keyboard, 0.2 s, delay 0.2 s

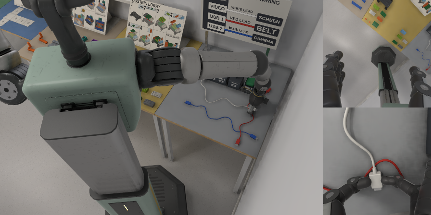R 386 1230 829, -1 100 5, 60 -3 80, 16, tips 0 -19 128, 23 95 136, 0 14 130, -23 99 132. L -491 551 994, 0 100 0, 100 0 6, 126, tips 0 76 145, 23 -74 147, 0 -74 147, -23 -74 147. Base. Camera 1938, -8 81 58, 100 10 0

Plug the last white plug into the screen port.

R> a8 r16 s13 q2 l1 x15 index 0 -3 2 ring 0 -4 2
